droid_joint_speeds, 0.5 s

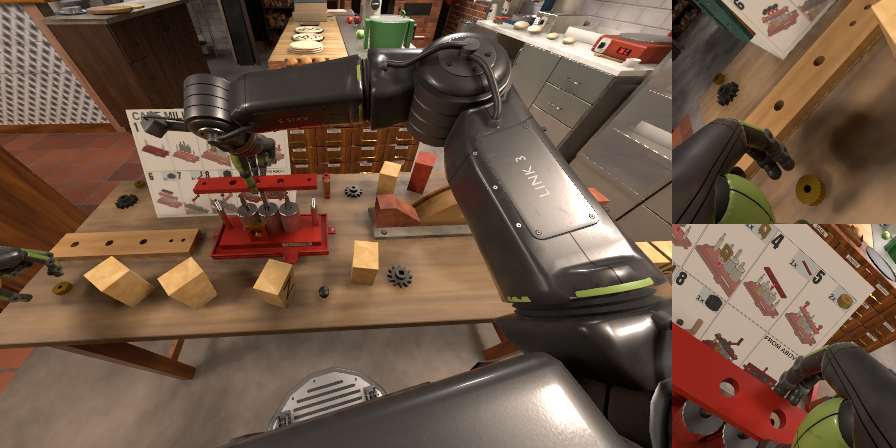R joints 111 2 -102 80 -104 82 -89, 539 65 997, 0 0 -100, 98 -19 0, 37, tips 15 20 124, 23 73 126, 6 72 125, -10 43 56, -22 42 51. L joints 107 80 -124 66 130 -49 -55, 472 574 852, 1 2 -100, -91 42 0, 45, tips 15 -17 124, 24 -77 125, 6 -77 125, -10 -40 66, -22 -39 60. Torso joints 352. Base. Camera 99 -14 1318, 64 -15 -76, -23 -97 0

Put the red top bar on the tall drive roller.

[0.00, 0.01, 0.00, 0.01, 0.00, 0.00, 0.00, 0.76, 0.000, 0.000, 0.000, 0.000, 0.000, 0.000, 0.000, 0.000, 0.000, 0.000, 0.000, 0.000, 0.000, 0.000, 0.000, 0.01, 0.00, 0.00, 0.02, -0.02, 0.00, 0.02, 0.53, 0.000, 0.000, 0.000, 0.000, 0.000, 0.000, 0.000, 0.000, 0.000, 0.000, 0.000, 0.000, 0.000, 0.000, 0.000, 0.000, 0.000, 0.000, 0.000]
